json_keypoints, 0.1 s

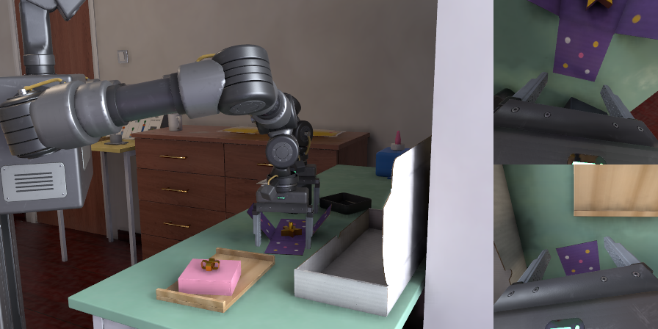R 552 -187 33, -1 0 -100, -91 42 1, 102. L 666 64 33, 0 0 -100, -91 42 0, 101. Base. Camera 231 -1219 413, 22 96 -19, 97 -23 -2
{"right": {"points": [552.3, -186.9, 152.5, 607.0, -212.3, 32.2, 496.2, -161.1, 32.9]}, "left": {"points": [666.9, 64.0, 153.1, 611.4, 89.0, 33.3, 721.5, 38.6, 32.9]}, "base": [0.0, 0.0, 0.000]}

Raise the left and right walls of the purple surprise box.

{"right": {"points": [551.7, -187.1, 134.3, 606.5, -212.9, 14.0, 496.0, -160.8, 14.6]}, "left": {"points": [667.5, 64.1, 133.4, 612.2, 89.5, 13.6, 721.9, 38.3, 13.3]}}
